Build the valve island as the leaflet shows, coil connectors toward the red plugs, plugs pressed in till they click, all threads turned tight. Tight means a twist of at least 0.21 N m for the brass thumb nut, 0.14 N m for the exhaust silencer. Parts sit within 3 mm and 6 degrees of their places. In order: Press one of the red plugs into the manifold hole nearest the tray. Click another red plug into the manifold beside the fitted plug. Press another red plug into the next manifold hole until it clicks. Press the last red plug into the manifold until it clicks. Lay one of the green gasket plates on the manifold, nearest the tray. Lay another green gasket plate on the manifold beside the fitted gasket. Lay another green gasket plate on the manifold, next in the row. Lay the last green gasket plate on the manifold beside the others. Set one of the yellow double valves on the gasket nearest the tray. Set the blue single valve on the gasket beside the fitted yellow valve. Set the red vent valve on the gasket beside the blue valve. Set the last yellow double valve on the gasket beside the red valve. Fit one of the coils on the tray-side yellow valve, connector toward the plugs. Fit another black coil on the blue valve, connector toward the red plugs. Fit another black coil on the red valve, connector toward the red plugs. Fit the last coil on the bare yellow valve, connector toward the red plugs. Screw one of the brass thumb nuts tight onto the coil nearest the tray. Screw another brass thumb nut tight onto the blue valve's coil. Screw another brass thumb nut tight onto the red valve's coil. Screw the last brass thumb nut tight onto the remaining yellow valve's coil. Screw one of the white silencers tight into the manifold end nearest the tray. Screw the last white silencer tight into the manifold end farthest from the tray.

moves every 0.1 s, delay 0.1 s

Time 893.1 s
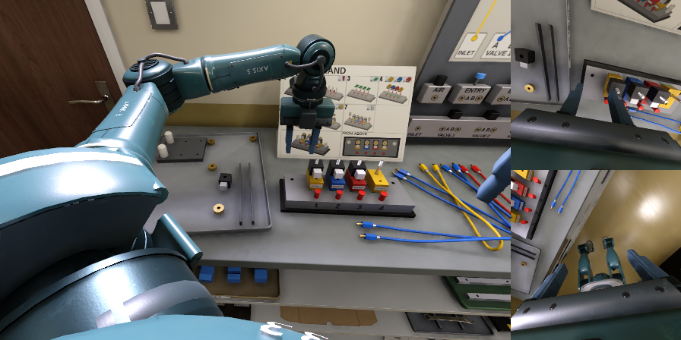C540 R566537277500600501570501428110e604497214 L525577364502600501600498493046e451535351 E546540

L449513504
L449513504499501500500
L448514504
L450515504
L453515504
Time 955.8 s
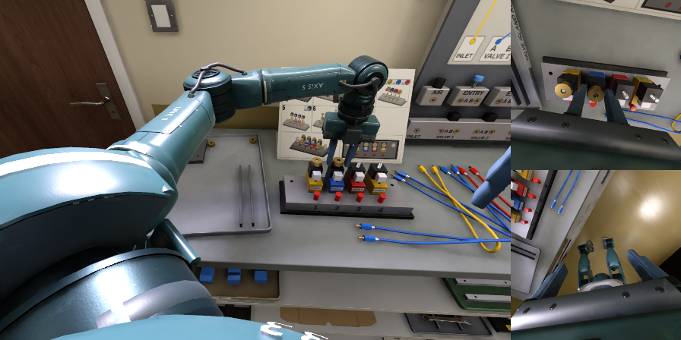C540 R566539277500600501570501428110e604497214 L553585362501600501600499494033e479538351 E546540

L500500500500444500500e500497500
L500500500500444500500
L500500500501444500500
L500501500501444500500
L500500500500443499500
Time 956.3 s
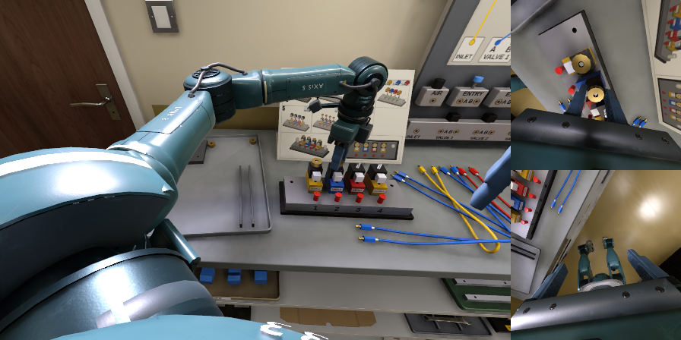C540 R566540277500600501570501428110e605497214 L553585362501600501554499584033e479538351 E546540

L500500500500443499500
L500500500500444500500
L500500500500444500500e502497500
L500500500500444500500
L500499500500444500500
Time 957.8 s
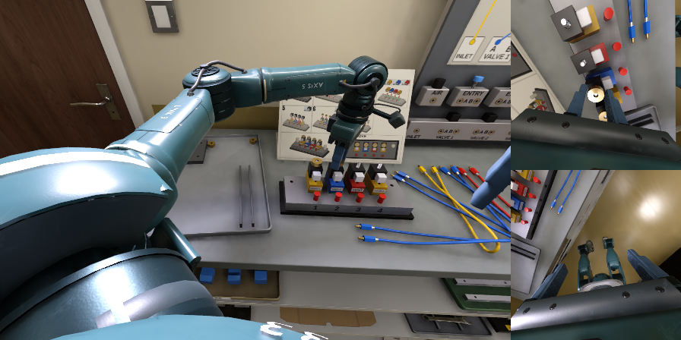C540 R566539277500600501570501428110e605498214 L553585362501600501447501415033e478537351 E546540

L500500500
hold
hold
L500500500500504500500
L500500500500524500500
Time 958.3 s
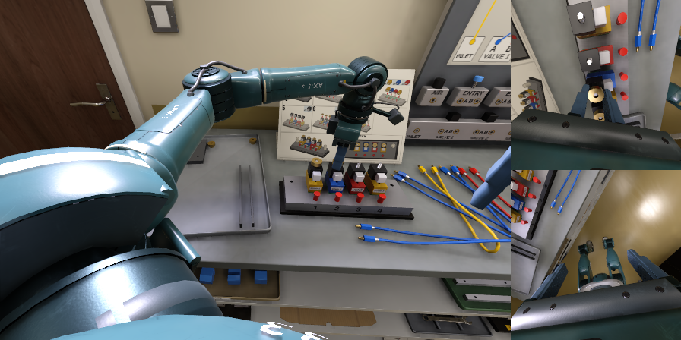C540 R566539277500600501570501428110e605498214 L553585362501600501456501410026e478537351 E546540

L500500500500545500490
L500500500500554500500
L500500500500556500500
L500500500500556500500
L500500500500556500500
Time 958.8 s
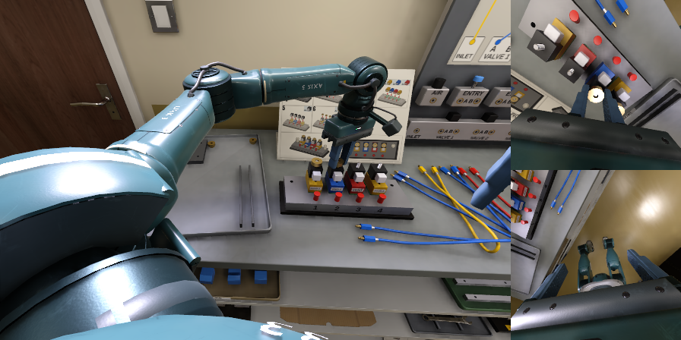C540 R566539277500600501570501428110e605498214 L553585362501600501406501465026e478537351 E546540

L500500500500556500500
L500500500500557500500
L500500500500557500500
L500500500500556500500e501497500
L500500500500556500500
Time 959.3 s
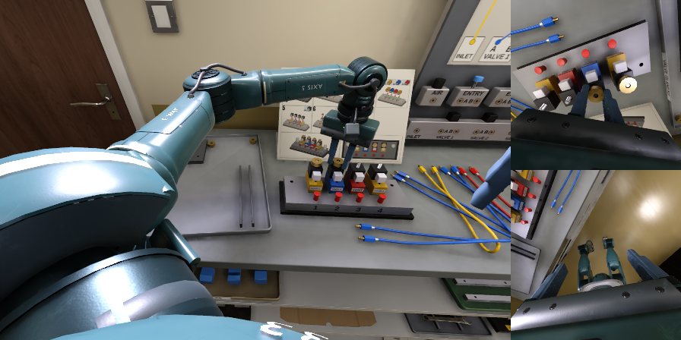C540 R566539277500600501570501428110e605498214 L553585362501600501424501565026e478538351 E546540

L500500500500556500500
L501500500500557500500
L501500500500556500500
L501500500500556500500
L500500500500556500500
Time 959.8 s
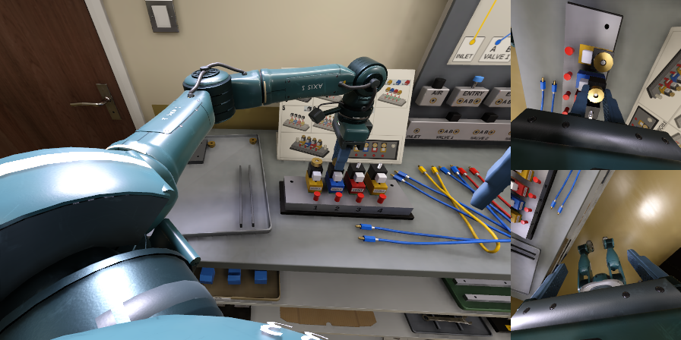C540 R566539277500600501570501428110e605498214 L553585362501600501519499598026e478538351 E546540

L500500500500557500500
L500500500500556500500
L500500500500556500500
L500500500500557500500
L500500499500556500500
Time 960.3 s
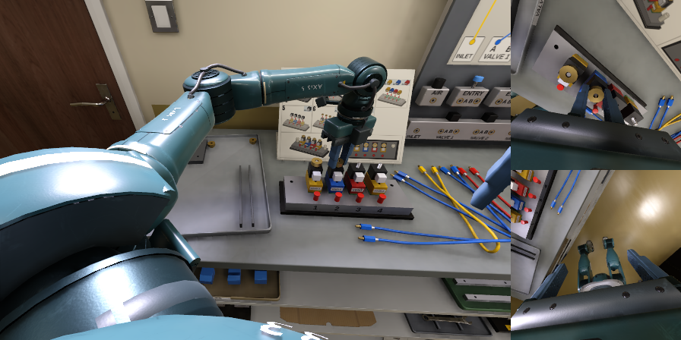C540 R566539277500600501570501428110e605498214 L553585362501600501595498532026e478538351 E546540

L500500499500556500500
L500500499500556500500
L500500500500557500500
L500500500500557501500
L500500500500552501500
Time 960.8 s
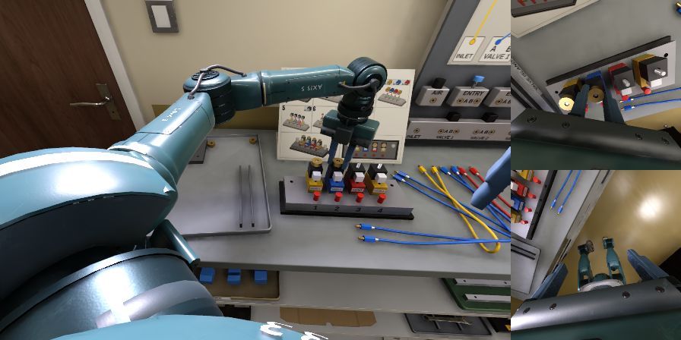C540 R566539277500600501570501428110e605498214 L553585362502600501574499433026e478538351 E546540

L500500500500532500500
L500500500500512500500
hold
hold
L500500500500500500510
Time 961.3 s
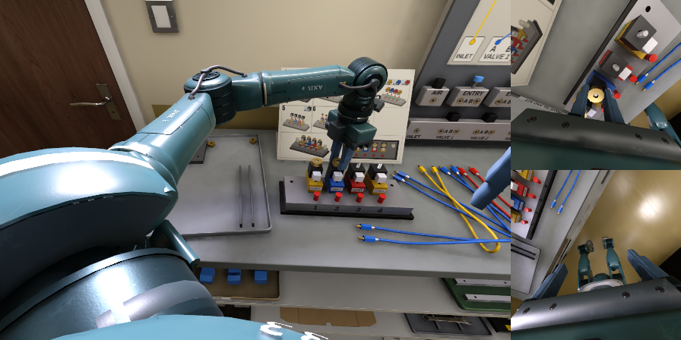C540 R566539277500600501570501428110e605498214 L554585362501600501532500405026e479539351 E546540

L500500500500500500507
hold
hold
L500500500500496500500e500497500
L500500500500476500500e500497500
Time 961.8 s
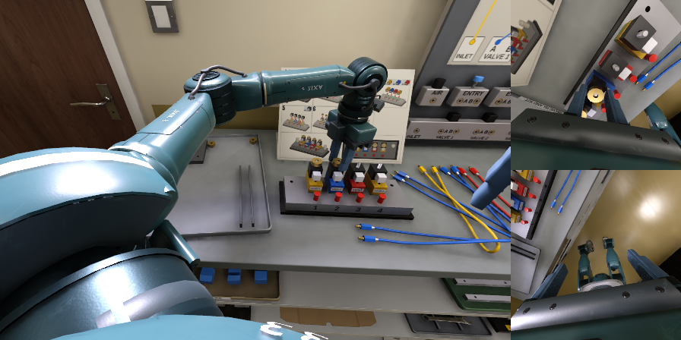C540 R566539277500600501570501428110e605498214 L553585362501600501532500405033e478539351 E546540

L500500500500455500500
L500500500500445500500
L500499500500443500500
L500500500500443500500
L500500500500443500500
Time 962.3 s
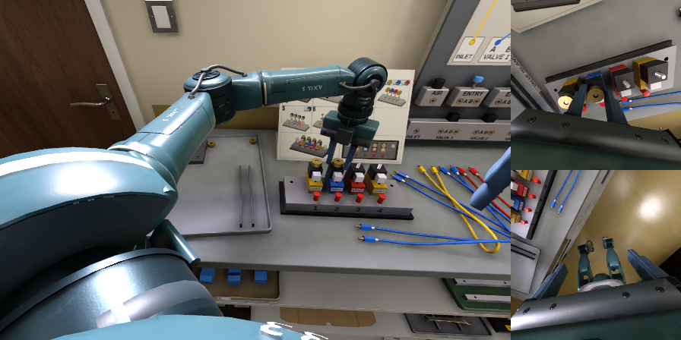C540 R566540277500600501570501428110e605498214 L553585362501600501589499455033e479538351 E546540

L500500500500443500500e500498500
L500500500500443500500
L500500500501443500500
L500500500501443500500
L500500500500443499500
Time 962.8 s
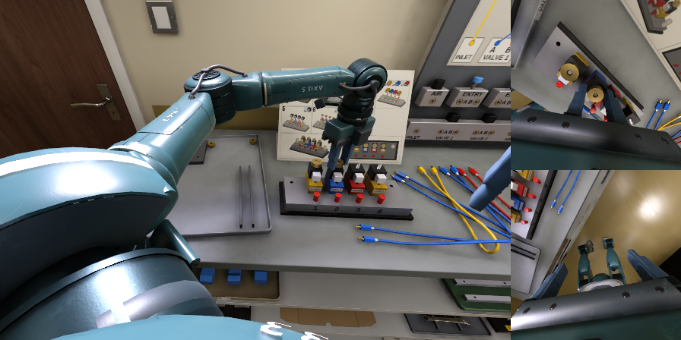C540 R566540277500600501570501428110e605498214 L553586362501600501582499557033e479538351 E546540

L500500500500443499500e500497500
L500500500500443500500
L500499500500443500500
L500500500500443500500
L500501500500443500500
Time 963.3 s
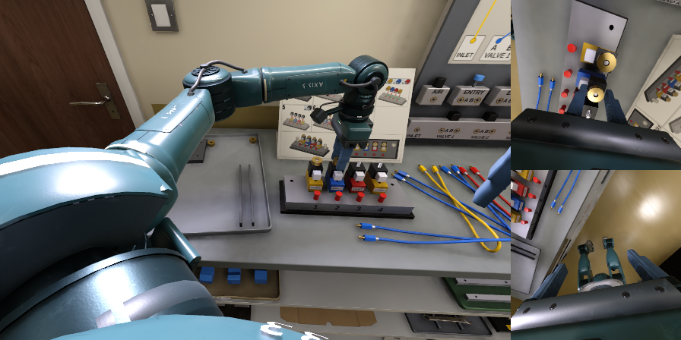C540 R566539277500600501570501428110e604497214 L553584362501600501490499599033e478537351 E546540

L500500500500444500500
L500500500500443500500
L500500500500443500500
L500500500500443500500
L500500500500443500500e500497500
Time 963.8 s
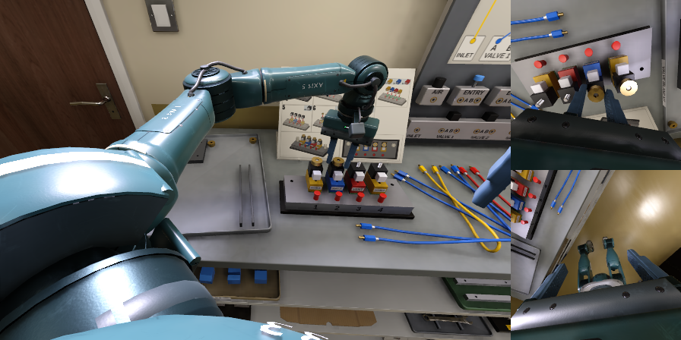C540 R566539277500600501570501428110e605497214 L553585362501600501408501539033e478537351 E546540

L500500500500447500500
L500500500501466500500
L500500500500488500486
L500500500
hold
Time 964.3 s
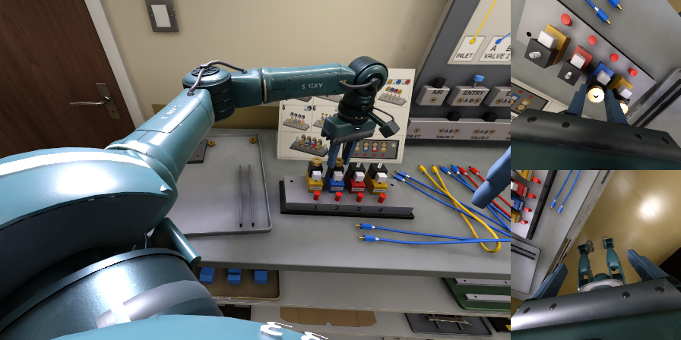C540 R566539277500600501570501428110e605498214 L553585362501600501406502467033e478537351 E546540

hold
L500500500500504500500
L500500500500524500500
L500500500500545500490
L500500500500555500500
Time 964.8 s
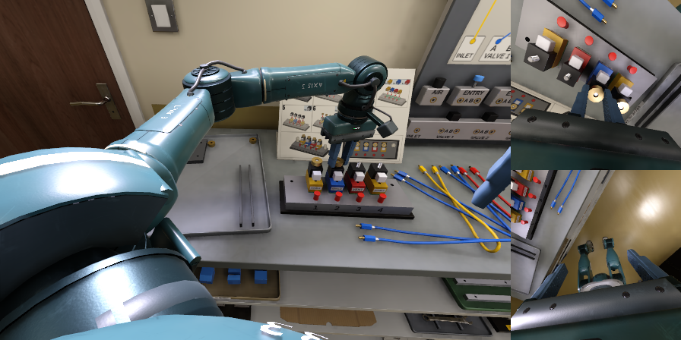C540 R566539277500600501570501428110e605498214 L553585362501600501402501482026e478537351 E546540

L500500500500557500500
L500500500500557500500
L500500500500557500500
L500500500500557500500
L500500500500557500500
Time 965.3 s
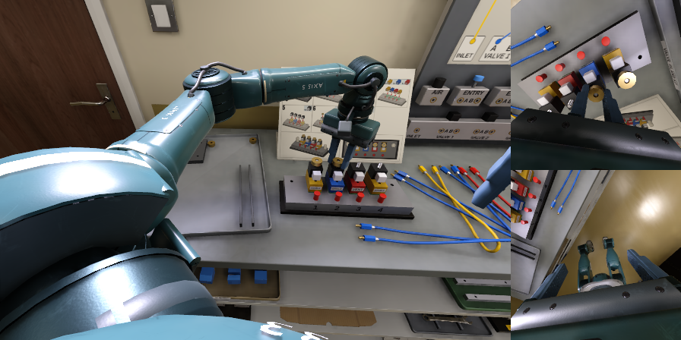C540 R566539277500600501570501428110e605498214 L553585362501600501435500576026e478537351 E546540

L500500500500557500500
L500500500500558500500e501498500
L500500500500557500500
L500500500500557500500
L500500500500557500500
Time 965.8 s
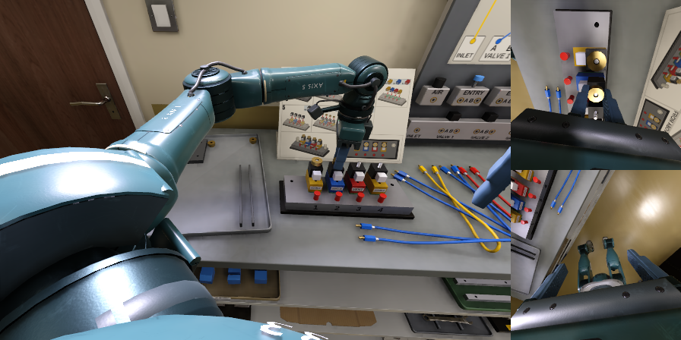C540 R566539277500600501570501428110e605498214 L553585362501600501536499593026e478537351 E546540

L500500500500557500500
L500500500500557500500
L500500500500557500500
L500500500500557500500
L500501500500557500500
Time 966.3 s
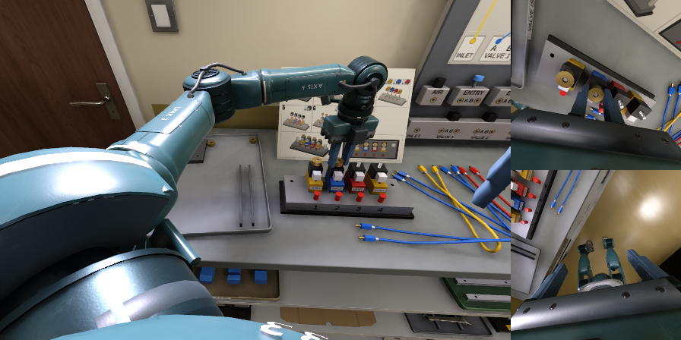C540 R566539277500600501570501428110e605497214 L553585362501600501599499513026e478538351 E546540

L500501500500558500500
L500501500500557500500
L500501500500557500500e501497500
L500501500500553500500
L500500500500533500500
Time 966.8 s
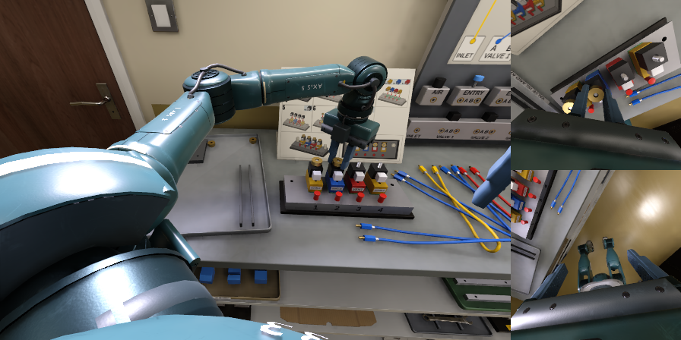C540 R566539277500600501570501428110e605498214 L553585362502600501559500419026e478538351 E546540

L500500500500512500500
hold
hold
L500500500500500500510
L500500500500500500507
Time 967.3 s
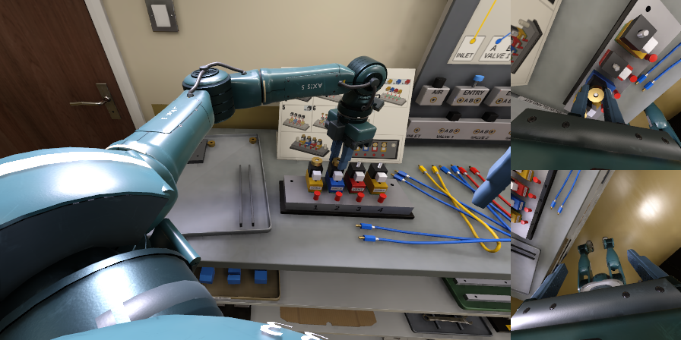C540 R566539277500600501570501428110e605498214 L553585362502600501532500405026e478537351 E546540

hold
hold
L500500500500496500500
L500500500500476500500
L500500500500455500500
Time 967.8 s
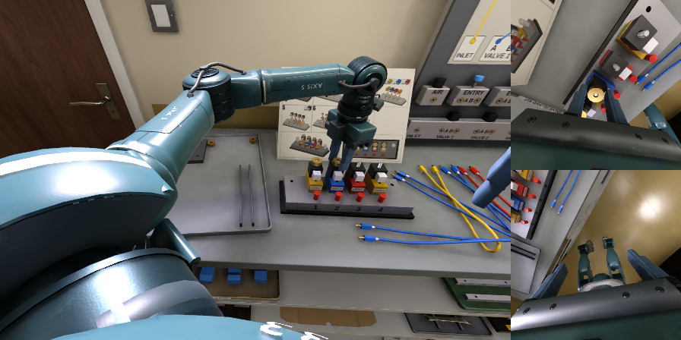C540 R566539277500600501570501428110e605497214 L553585362501600501534500406033e478537351 E546540

L500500500500445500500
L500500500500443500500
L501500500500443500500
L500500500500443500500
L500500500500443500500
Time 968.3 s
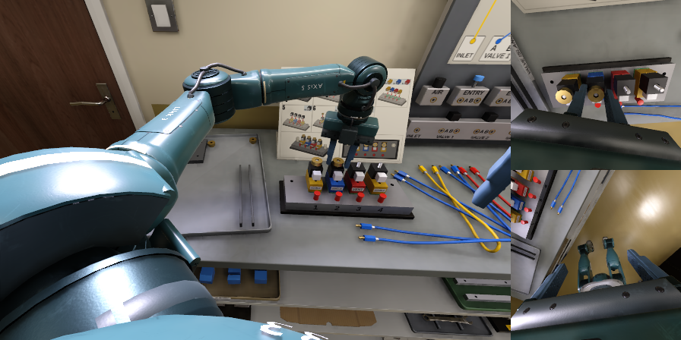C540 R566539277500600501570501428110e605497214 L553585362501600501597499475033e478538351 E546540

L500500500500443500500e501498500
L500500500500443500500
L500500500500443500500
L500500500500444500500
L500500500500443500500
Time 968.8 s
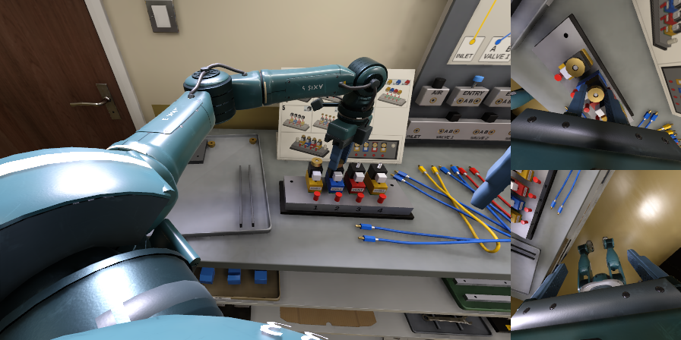C540 R566539277500600501570501428110e605498214 L553585362501600501568499573033e478538351 E546540

L500500500500443500500e500498500
L500500500501443500500
L500500500501443500500
L500500500500443500500
L500500500500443500500
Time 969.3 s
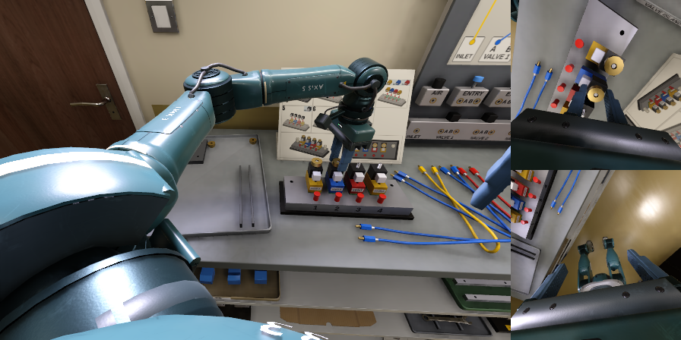C540 R566539277500600501570501428110e605498214 L553586362501600501469499595033e479538351 E546540

L500500500500443500500e500498500
L500500500500443500500
L500500500500443500500
L500501500501443500500
L500500500501447500500
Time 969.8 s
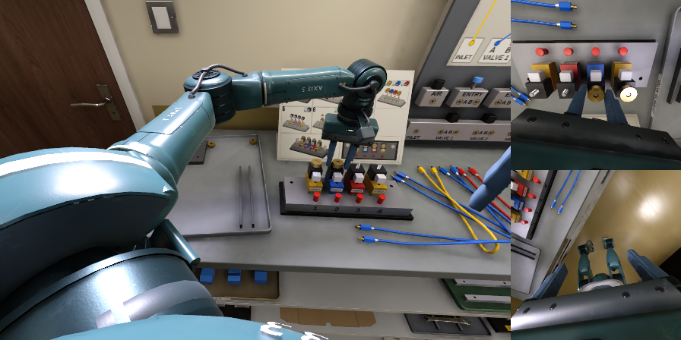C540 R566540277500600501570501428110e605498214 L553586362501600500402501518033e479538351 E546540

L500500500500467500500
L500500500500488500467
L500500500500498500500
hold
hold
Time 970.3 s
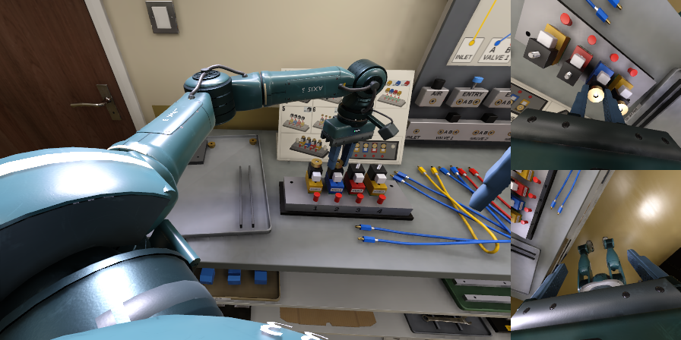C540 R566540277500600501570501428110e605498214 L553586362501600501406501467027e478538351 E546540

L500500500500504500500
L500500500500524500500
L500500500500545500500
L500500500500555500500
L500500500500556500500
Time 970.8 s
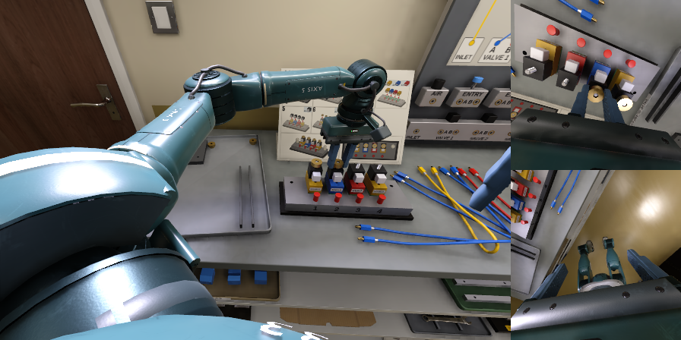C540 R566540277500600501570501428110e605498214 L553586362501600501400501502026e478538351 E546540

L500500500500556500500e501498500
L500500500500557500500
L500500500500557500500
L500500500500556500500
L500500500500556501500
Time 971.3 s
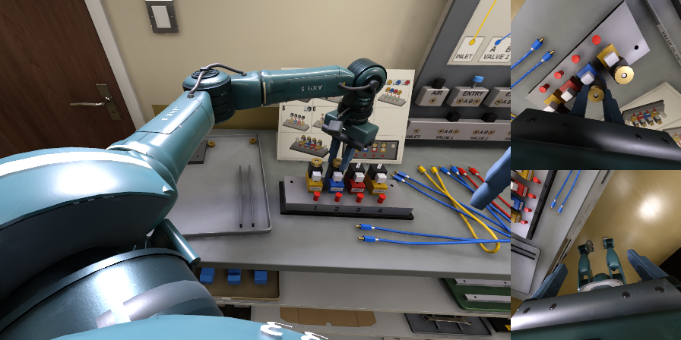C540 R566540277500600501570501428110e605498214 L553586362502600501453500588026e478538351 E546540

L500500500500556501500
L500500500500557500500
L500500500500557500500
L500500500500557500500
L500500500500557500500
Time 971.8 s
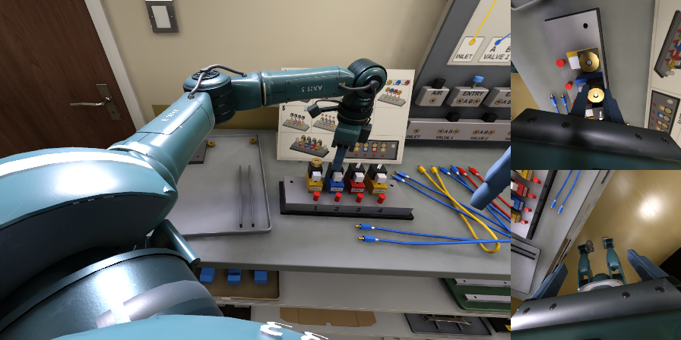C540 R566540277500600501570501428110e605498214 L553586362501600501554498584026e478538351 E546540

L500500500500556500500
L500500500500556501500
L500500500500556501500
L500500500500557501500
L500500500500557501500
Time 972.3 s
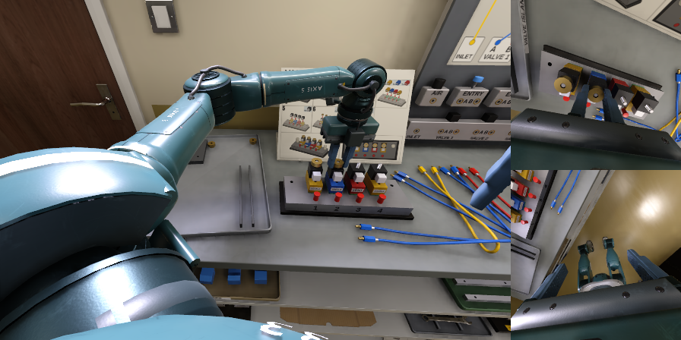C540 R566540277500600501570501428110e605498214 L553586362502600501600499494026e478539351 E546540

L500500500500553501500
L500500500500533501500
L500500500500513500500
hold
hold
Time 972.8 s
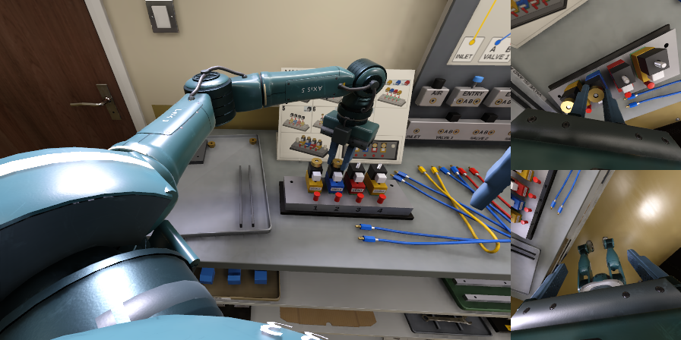C540 R566540277500600501570501428110e605498214 L553586362501600501573500431026e478539351 E546540

L500500500500502500510
L500500500500502500509
hold
hold
hold
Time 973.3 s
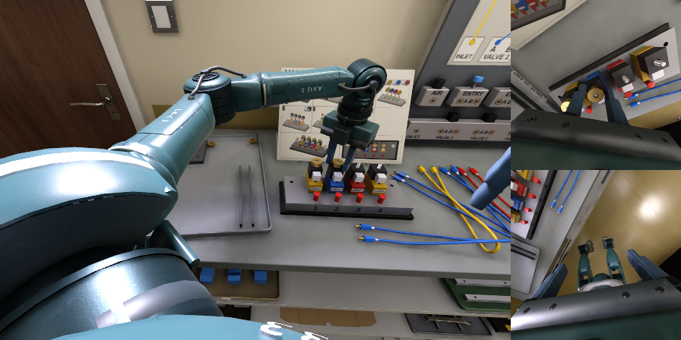C540 R566540277500600501570501428110e605498214 L553586362501600501571500430035e478539351 E546540

hold
L500492500
L500484500e500488499
L500480500e502487499
L500482500
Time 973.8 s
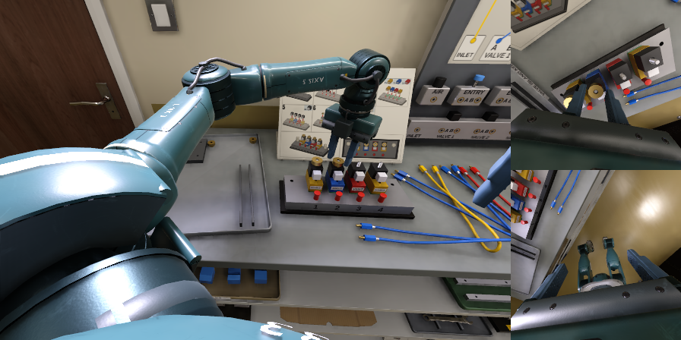C540 R566538277500600501570501428110e605497214 L553580362501600501571500430035e478535351 E546540

L501489500
L500497500
hold
hold
B500501495
B499503481
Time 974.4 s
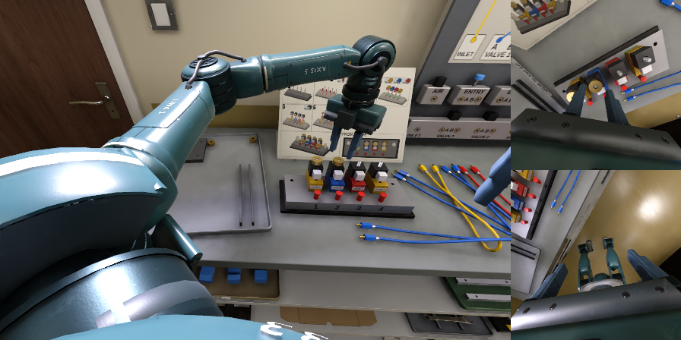C540 R566538277500600501570501428110e604497214 L553576362501600501571500430035e479533351 E546540

B499507463
B499510450
B499510446
B499509452
B499506466
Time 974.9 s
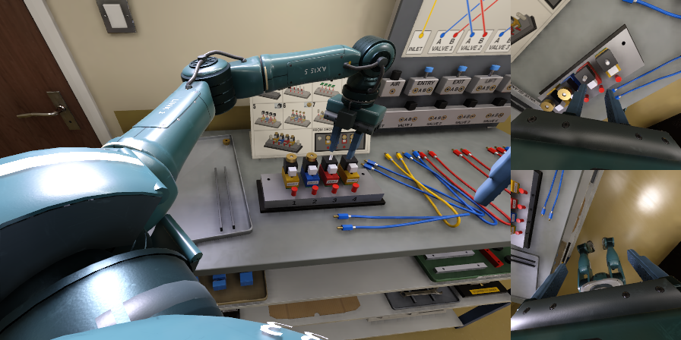C540 R566538277500600501570501428110e605497216 L553576362501600501571499430035e477533350 E546540

B500503485
hold
hold
hold
hold
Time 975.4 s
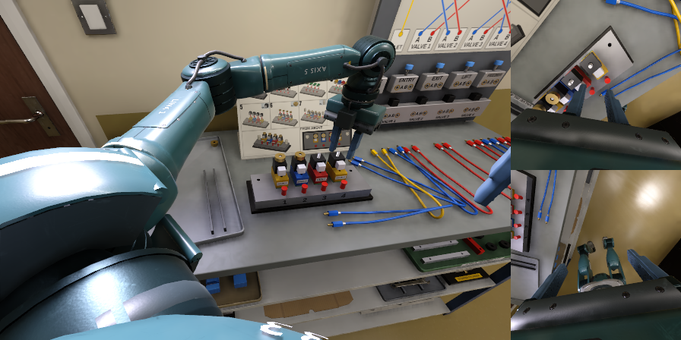C540 R566538277500600501570501428110e604497214 L553576362501600501571500430035e479533350 E546540

L495494501500492500500
L487489503500483500506
L478490506500471500500
L470495508500459500500
L465499509500452500500
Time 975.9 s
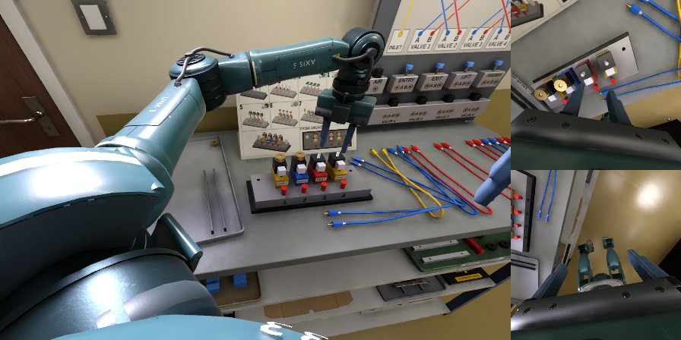C540 R566538277500600501570501428110e604497214 L546573363501600501590499457041e474532351 E546540

L464502509500450500500
L464503508500450500500
L464504508499450500500
L464504509499450500500e465499496
L464504509500449500500e467500495
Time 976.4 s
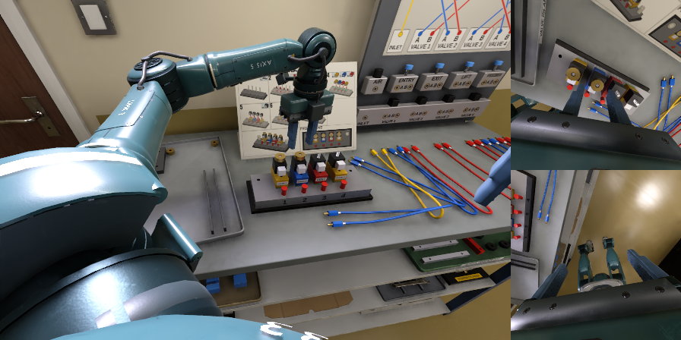C540 R566538277500600501570501428110e604497214 L527574368501600501588498548041e455534352 E546540

L463503509500449500500e469502494
L463503509500450500500
L463503509500450500500
L464504509500450500500
L464504510500449500500
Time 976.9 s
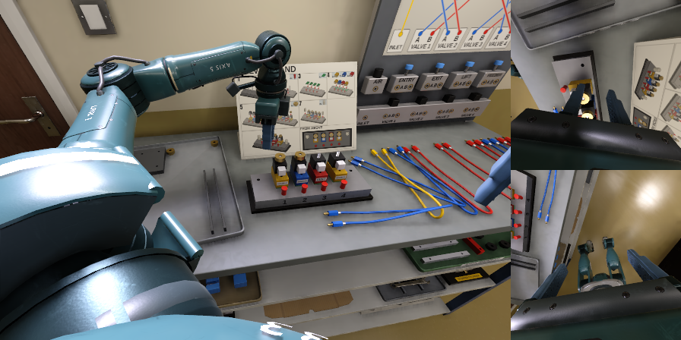C540 R566538277500600501570501428110e604497214 L507576373502600501512499599041e437535348 E546540

L464504510499449500500
L465504511499450500500
L467504512500450501500
L470504514500450501500
L471504517500450500500
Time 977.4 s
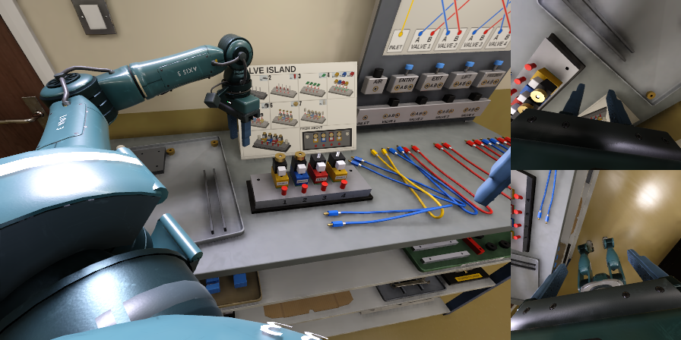C540 R566538277500600501570501428110e604497214 L488578379501600501426500567041e424537342 E546540

L473504519500450500500
L475503521500450500500
L478503524500450500500
L479504526500449500500
L481504528500450501500e506498503
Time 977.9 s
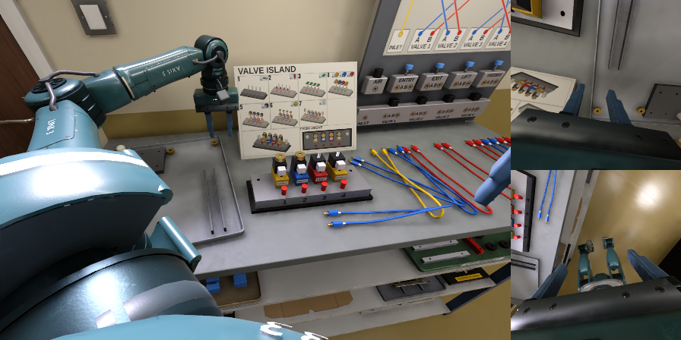C540 R566538277500600501570501428110e604497214 L474580391502600501402502479041e419538339 E546540

L483504530500450501500e510497506
L485504532501450500500e514496507
L487504534501450500500
L488504535500450500500
L488506534500451500500
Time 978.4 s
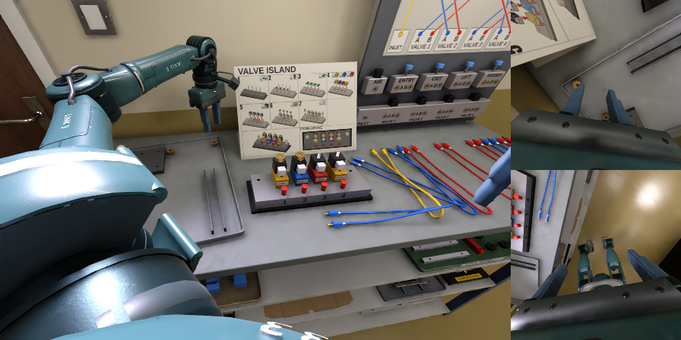C540 R566538277500600501570501428110e604497214 L465583409502600501461501408041e425537343 E546540

L490508530501456501500
L492510525501464501500
L496512516500478500500
L498513507500491500500
L500509502
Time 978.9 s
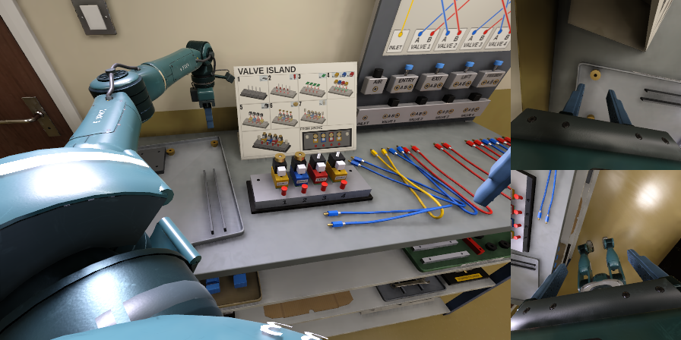C540 R566538277500600501570501428110e604497214 L461588421502600501524500403041e439538349 E546540

hold
hold
hold
L501511500
L502524501
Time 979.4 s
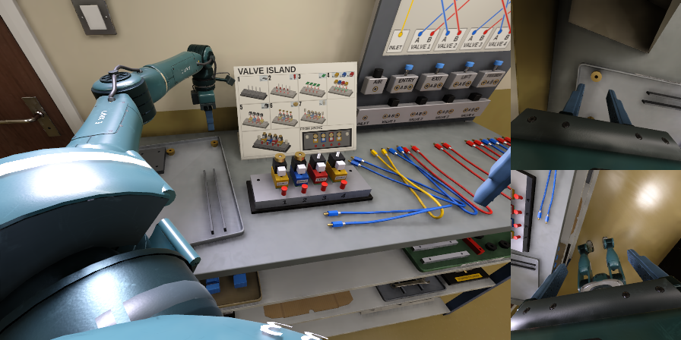C540 R566538277500600501570501428110e604497214 L461590422501600501524501403041e439539349 E546540

L502534501
L503537501501499500500
L502531500
L501521500
L500511500
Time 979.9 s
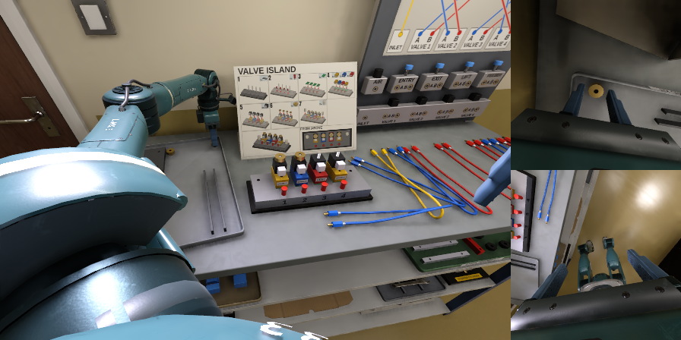C540 R566538277500600501570501428110e604497214 L462607422501600502525501403041e441544349 E546540

hold
hold
L499499500500500500460
hold
hold
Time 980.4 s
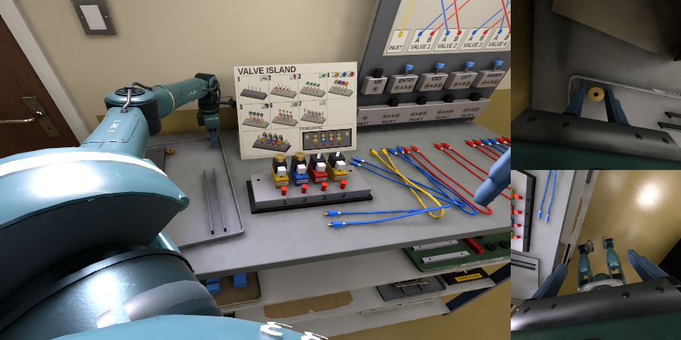C540 R566538277500600501570501428110e604497214 L462609422501600502525501403030e441545349 E546540

hold
hold
hold
L501489500
L502479497500501500500
L505473488500502500500
